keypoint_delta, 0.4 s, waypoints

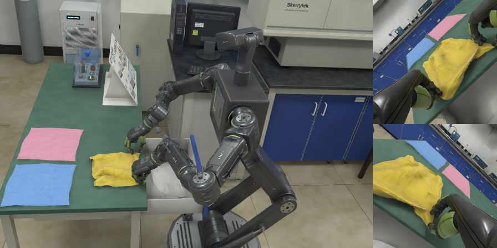R -135 1099 1423, 1 100 0, -98 1 -18, 20, tips 15 29 124, 23 64 126, 6 64 125, -10 40 66, -22 39 60. L -90 1086 1209, -1 100 0, 100 1 -4, 0, tips 14 -42 124, 26 -46 124, 7 -47 126, -10 -43 56, -22 -42 51. Base. Camera 1918, 5 55 84, 100 -9 0

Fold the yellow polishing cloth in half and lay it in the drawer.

R500505500505499501496499499t500500499i500501500m500500500r500500500l500500500 L500500500t505472486i493513494m497514491r500500500l500500500 B500500500
